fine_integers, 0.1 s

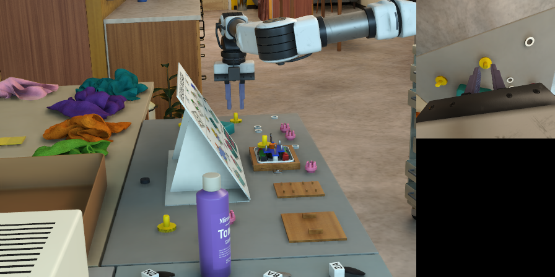R 584 -430 50, 0 0 -100, -95 31 0, 24. Base. Camera 1100 1297 497, -23 -93 -29, -97 26 -4
58430,-42967,4978,18433,-25410,-68,2357,0,0,0

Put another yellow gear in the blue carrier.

58472,-42875,4378,18433,-25406,-66,2357,-3,6,0
